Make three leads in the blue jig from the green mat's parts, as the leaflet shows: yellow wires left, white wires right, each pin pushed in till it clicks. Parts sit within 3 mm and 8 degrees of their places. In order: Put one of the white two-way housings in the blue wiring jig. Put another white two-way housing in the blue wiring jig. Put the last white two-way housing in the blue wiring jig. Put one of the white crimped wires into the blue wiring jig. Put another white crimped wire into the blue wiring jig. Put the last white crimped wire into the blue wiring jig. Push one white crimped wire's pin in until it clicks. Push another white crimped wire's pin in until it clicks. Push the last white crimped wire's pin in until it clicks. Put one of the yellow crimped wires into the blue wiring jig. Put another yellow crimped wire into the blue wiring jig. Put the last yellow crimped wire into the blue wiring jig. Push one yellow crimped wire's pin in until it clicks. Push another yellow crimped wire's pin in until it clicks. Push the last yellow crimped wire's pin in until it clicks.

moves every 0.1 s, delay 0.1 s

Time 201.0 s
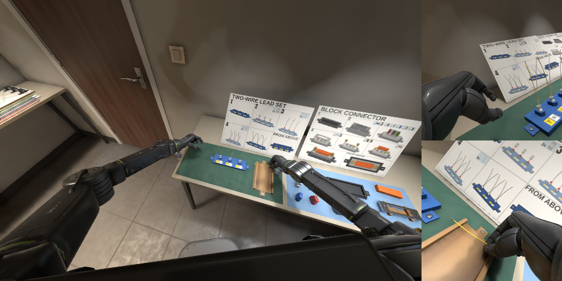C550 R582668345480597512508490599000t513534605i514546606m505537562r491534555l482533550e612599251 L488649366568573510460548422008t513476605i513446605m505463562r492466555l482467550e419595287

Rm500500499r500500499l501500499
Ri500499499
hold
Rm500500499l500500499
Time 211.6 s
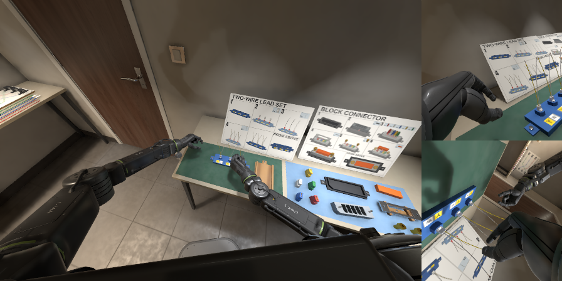C550 R537643343532520593405500533001t513529605i513549606m505537562r491534555l482533550e598613247 L488649366568573510460548422008t513476605i513446605m505463562r492466555l482467550e419595287

R495482500498503525500e498502496
R494476501498504533500e494506491
R493473502497505538500
R493472502497505540500
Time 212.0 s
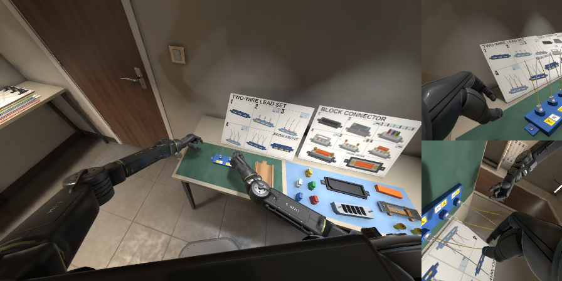C550 R536639344529529591408481536001t513529605i513549606m505537562r491534555l482533550e599612248 L488649366568573510460548422008t513476605i513446605m505463562r492466555l482467550e419595287

R493471503497505540500
R494472504497505540500
R495474506498506540500
R496476508498506540500e474515489
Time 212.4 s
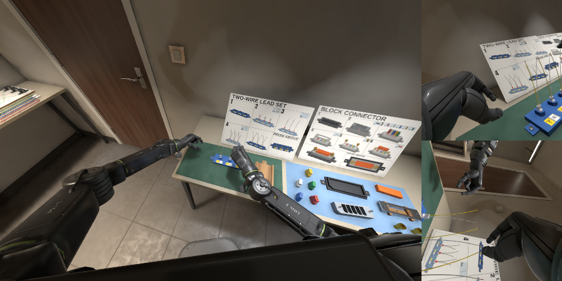C550 R533630345517544588430443542001t513529605i513549606m505537562r491534555l482533550e593617242 L488649366568573510460548422008t513476605i513446605m505463562r492466555l482467550e419594287

R497479511498506540500
R497481514498505540500
R498483517497505540500
R499484519497505540500
